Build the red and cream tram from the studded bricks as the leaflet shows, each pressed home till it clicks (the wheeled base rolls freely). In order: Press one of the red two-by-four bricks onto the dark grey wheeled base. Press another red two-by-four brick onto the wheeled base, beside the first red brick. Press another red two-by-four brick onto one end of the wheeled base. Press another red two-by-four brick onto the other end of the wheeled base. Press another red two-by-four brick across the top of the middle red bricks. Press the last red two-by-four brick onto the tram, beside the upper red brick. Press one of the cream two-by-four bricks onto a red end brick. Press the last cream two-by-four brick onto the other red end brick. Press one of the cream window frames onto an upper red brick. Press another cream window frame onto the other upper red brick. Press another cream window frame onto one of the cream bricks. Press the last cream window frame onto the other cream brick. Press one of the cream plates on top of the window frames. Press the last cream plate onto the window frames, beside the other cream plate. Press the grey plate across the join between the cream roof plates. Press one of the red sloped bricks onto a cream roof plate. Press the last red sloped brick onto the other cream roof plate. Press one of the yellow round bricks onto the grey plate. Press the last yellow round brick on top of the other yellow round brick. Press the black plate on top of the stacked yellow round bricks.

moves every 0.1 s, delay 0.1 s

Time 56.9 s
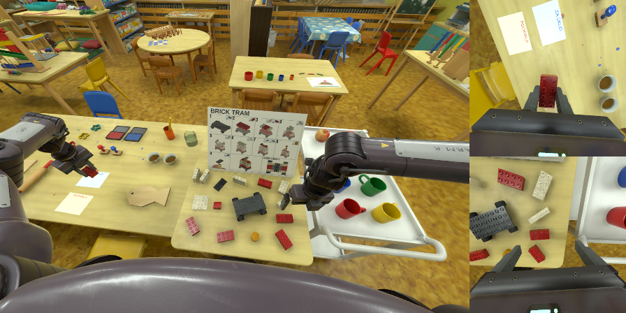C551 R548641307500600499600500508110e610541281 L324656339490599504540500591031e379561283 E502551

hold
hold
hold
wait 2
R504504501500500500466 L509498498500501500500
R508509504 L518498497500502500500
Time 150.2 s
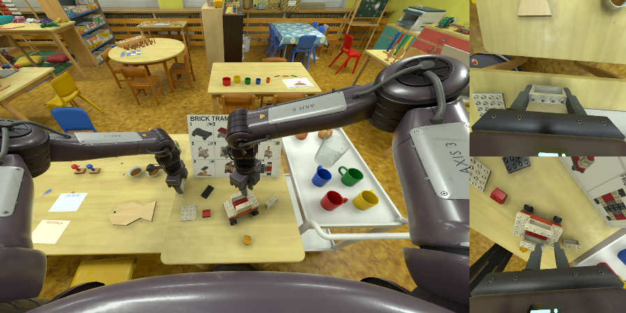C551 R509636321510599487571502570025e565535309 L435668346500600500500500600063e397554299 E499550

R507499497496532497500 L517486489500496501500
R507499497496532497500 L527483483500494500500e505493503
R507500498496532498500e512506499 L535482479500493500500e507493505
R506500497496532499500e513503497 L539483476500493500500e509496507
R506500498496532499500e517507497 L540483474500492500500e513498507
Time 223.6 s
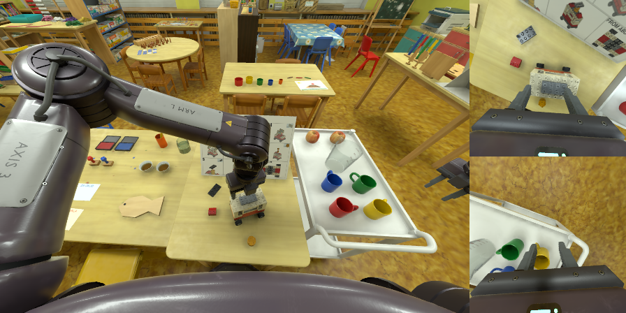C550 R675632317506600503537500407044e623549259 L504631317498600506594500534067e438531310 E499550

B502500555
B502499561
R498498498 B503499567
B503499571
B503499575
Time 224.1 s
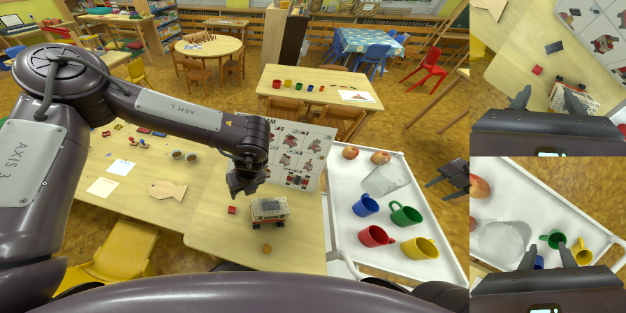C550 R675632317506600503537500407044e623549257 L504631317498600506594500534067e439531310 E499550

B503499577
B503499578
B502499577
B502499576
B503499572
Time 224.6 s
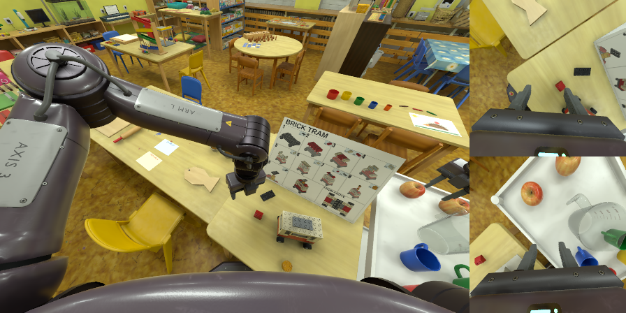C551 R675632317506600503537500407044e623549256 L504631317498600506594500534067e439531310 E499550

B503499568
B502499563
B502499557
B502500549
B501500541
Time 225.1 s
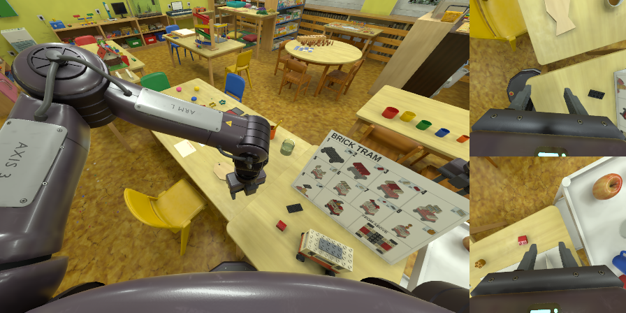C551 R675632317506600503537500407044e623549258 L504631317498600506594500534067e439531309 E499550

B501500532
B501499522
B501499512
hold
hold
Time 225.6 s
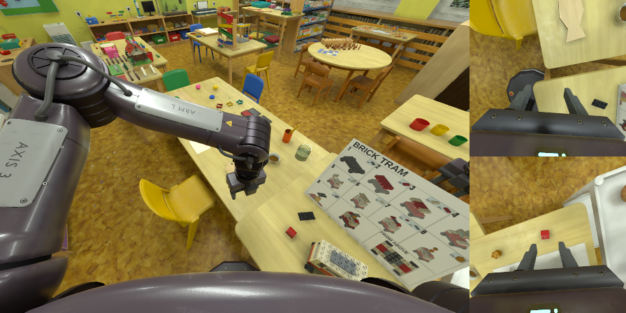C551 R676632317506600503537500407044e622549260 L504631317498600506594500534067e437531309 E499550

hold
hold
hold
hold
hold
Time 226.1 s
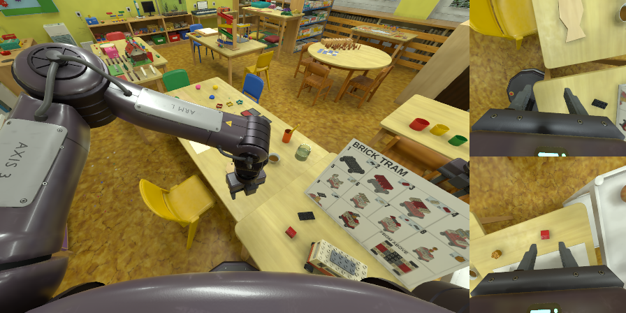C550 R675632317506600503537500407044e622549261 L504631317498600506594500534067e437531309 E499550

hold
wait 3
R495507500
R492517501500499500500
R491530502
R490541503500499500500
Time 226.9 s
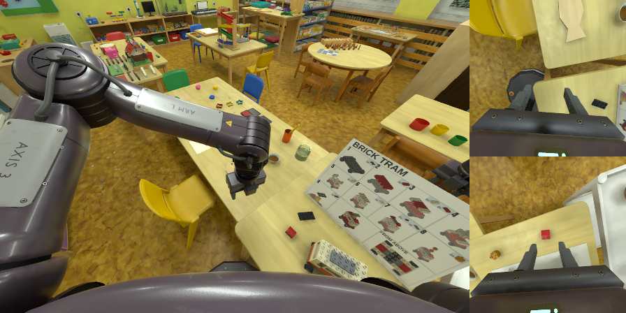C550 R674636317506600503537500407044e622550261 L504631317498600506594500534067e437531309 E499550

R493547502e494521514
R497547500
R499541498
R498531498
R498520498
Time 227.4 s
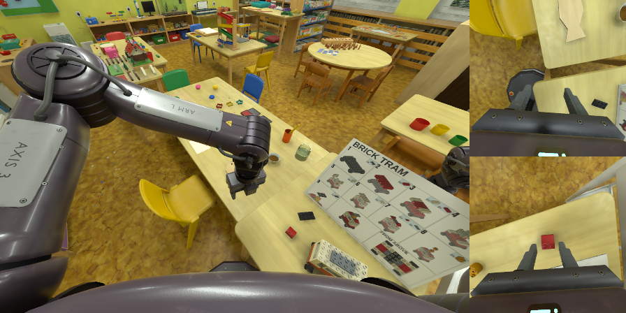C551 R672661319506600502538500408044e620559267 L504630317498600506594500534067e437531309 E499550

R498512499
R499505499
hold
hold
hold
hold
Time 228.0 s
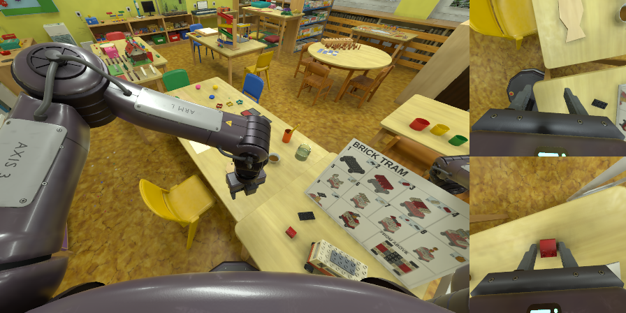C551 R672668319506600503538500408044e618563269 L504630317498600506594500534067e437531309 E499550

R499498498
R499497498
hold
R499498499
hold
hold
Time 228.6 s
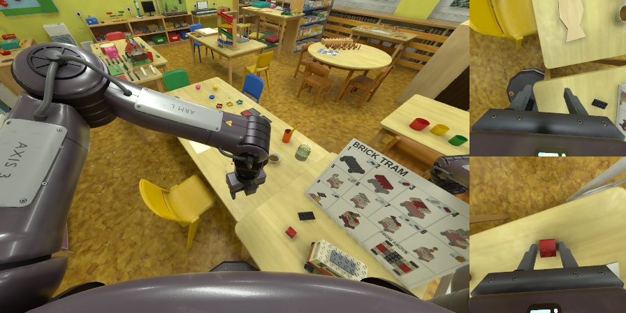C551 R672668319506600503538500408044e618563269 L504630317498600506594500534067e437531309 E499550

R498498498500500499460
R498498498500500500460
R499498499501500500460
R498499499
R498499499500500500469
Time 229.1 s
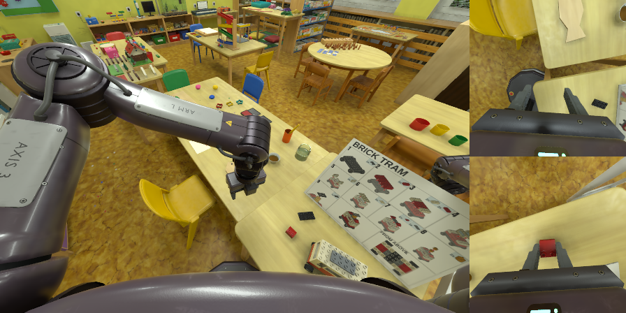C551 R672668319507600503538500408031e619563269 L504630317498600506594500534067e437531309 E499550

R498499499
R498496499
R499490498
R499480498
R498470498
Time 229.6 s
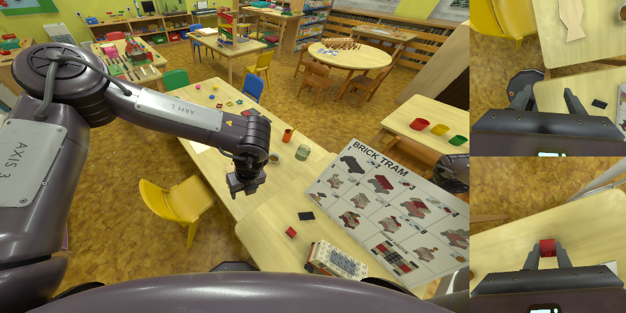C551 R672665319506600503539500408031e619562268 L504630317498600506594500534067e437531308 E499550

R498460498
R498454498
R499453498
R499456498
R498463499
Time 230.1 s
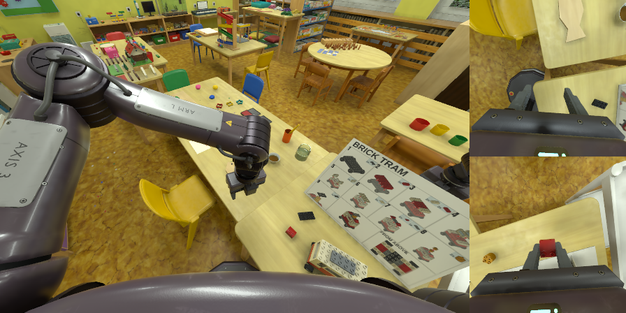C550 R672642319506600503538501408031e622554261 L504630317498600506594500534067e437531309 E499550

R498470499
R499478498
R499486498
R498492499
R498496499
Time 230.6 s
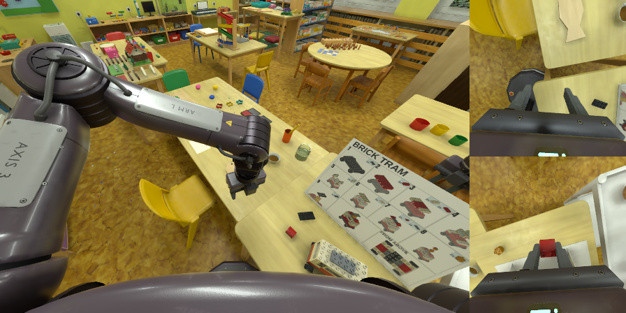C550 R672630319506600503538500408031e623550259 L504630317498600506594500534067e437531309 E499550

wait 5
R498499499
hold
hold
hold
B500500498
B500500491
B499500481
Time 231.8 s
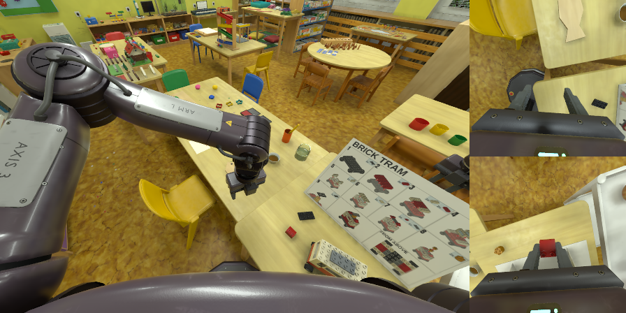C551 R672630319506600503538500408031e623550259 L504630317498600506594500534067e437531308 E499550

B499500470
B499501461
B499501453
B499501446
B498500439
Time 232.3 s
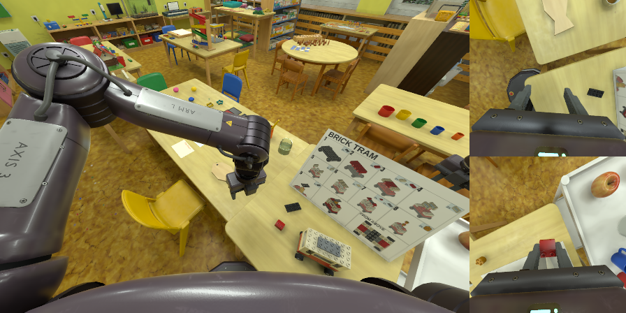C551 R672630319506600503538500408031e622550262 L504630317498600506594500534067e435531307 E499550

B498500433
B498501429
B498501425
B498501422
B498501422
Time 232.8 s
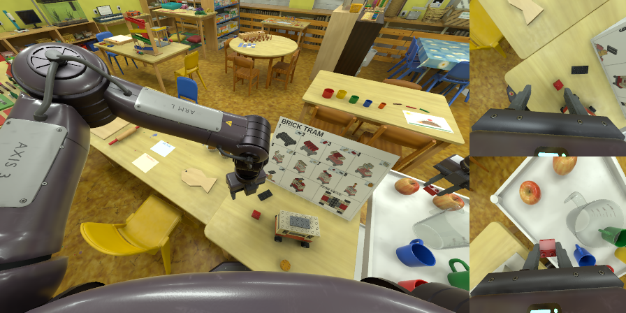C551 R672630319506600503538500408031e621550263 L504630317498600506594500534067e434531307 E499550

B498501423
B498501425
B498501427
B498501431
B498501437
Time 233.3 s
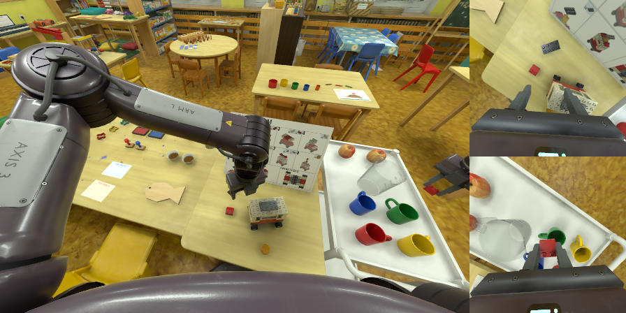C551 R672630319506600503538500408031e622550263 L504630317498600506594500534067e434531307 E499550

B499501444
B499500451
R498499499 B499500459
B499500468
B499501477
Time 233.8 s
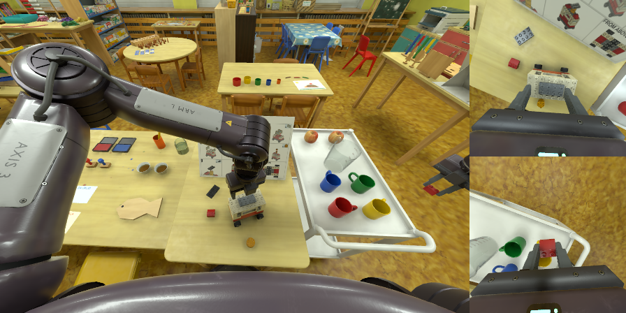C550 R672630319506600503538500408031e622550261 L504630317498600506594500534067e436531308 E499550

B500500487
hold
hold
hold
hold
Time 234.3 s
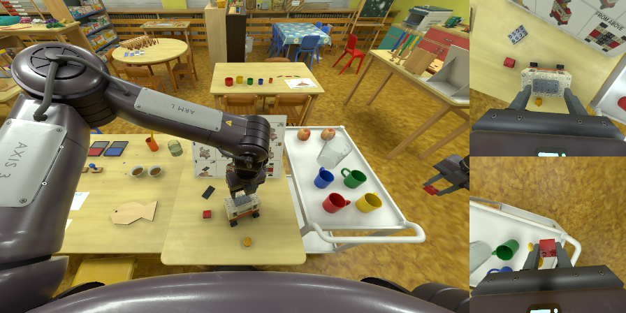C551 R672630319506600503538500408031e623550259 L504630317498600506594500534067e437531309 E499550

hold
R491499499 L495499498500505500460
R482500501 L488499498500510500460
R470501501 L480499498499518500460
R459502501 L473500497499526500500
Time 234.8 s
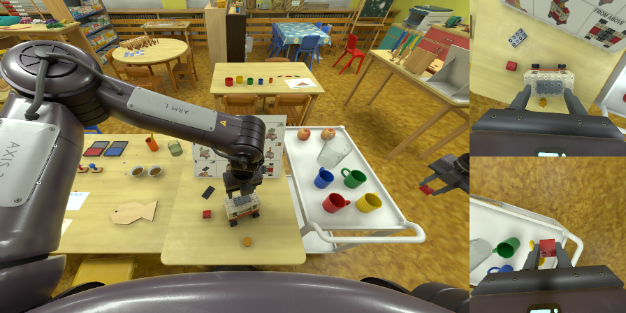C551 R667631319507600503538500408031e623550257 L500630316499600506597500523067e434530308 E499550

R452502502 L468501495499531500500
R448502502 L466501495499534500462
R446502501500501501500 L466504496499535500500e473492490
R446501501 L467508496499535500500e477493490
R447500501 L469512496499535501500
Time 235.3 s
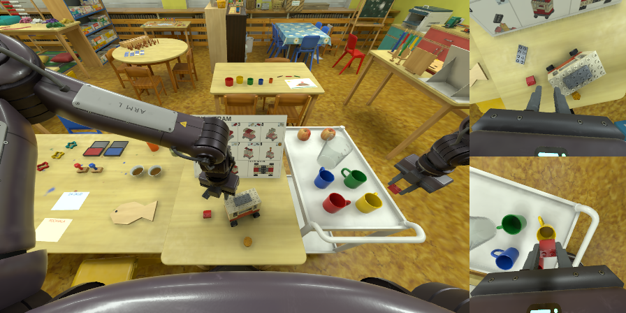C550 R640632321507600503538500407031e626553248 L483632315501600504592500461017e419526304 E499550

R447499500e499494505 L470516496499535501500e492500496
R447498499e499492508 L471520496499536501500e486503496
R447497498500501500500 L472521496499536500500e483514497
R446497497 L474521496499533500500e478525498
R446497497 L475520497500531501500e478525498
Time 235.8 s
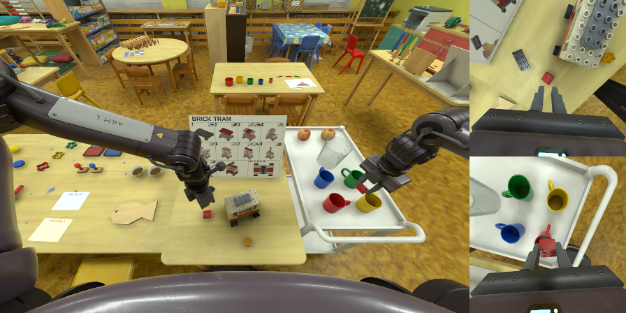C550 R607632321507600503537500407031e625550251 L466644313501600501542500409015e406531301 E499550

R447497498 L479518497500526501500e481522497
R447497498 L484515497500520501500e484522497
R447497497500501501500 L490511498500513500500e490519498
R447497498 L494508499500508500500e494513499
R447497498 L497505499
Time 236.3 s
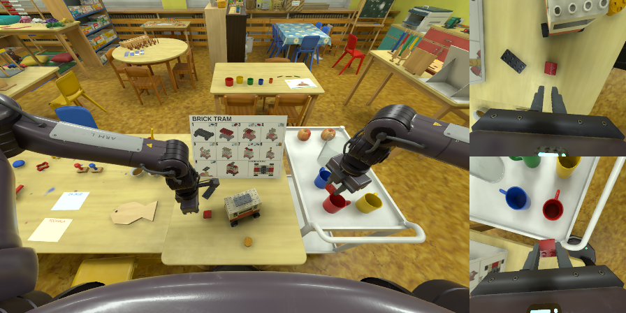C550 R581631321507600503536500407031e622546262 L459651313500600500511500401015e399540299 E499550

R446497497e477481538
R446497498e472477539
R447496498e469482538
R447497497500501501500e465483536
R447497497e460481534
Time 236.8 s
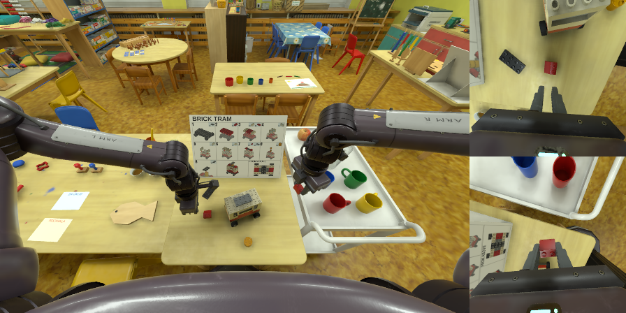C551 R552629320507600503536500407031e609536283 L459652312500600500509500400015e398541299 E499550

R448497498e458487532
R448498498
R450501498
R456504498500501500500
R468511498
